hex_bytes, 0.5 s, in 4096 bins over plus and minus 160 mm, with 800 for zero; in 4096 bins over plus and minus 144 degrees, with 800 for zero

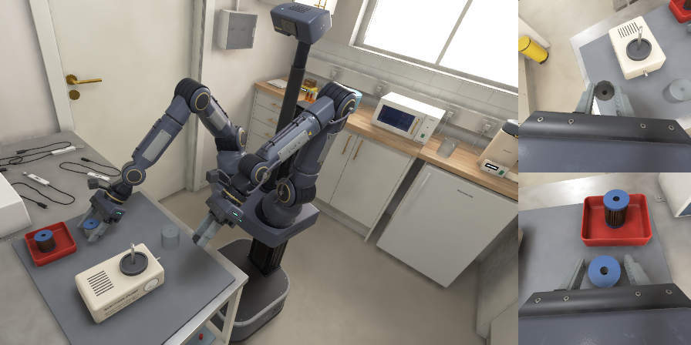R -405 716 602, -47 71 -53, -75 0 67, 63. L -50 551 485, -50 71 -50, -42 30 85, 31. Base. Camera 755, 10 55 83, 98 -18 0

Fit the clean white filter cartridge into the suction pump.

7F98027F1800800800A8D7FE8007FC800800800FFF800800800
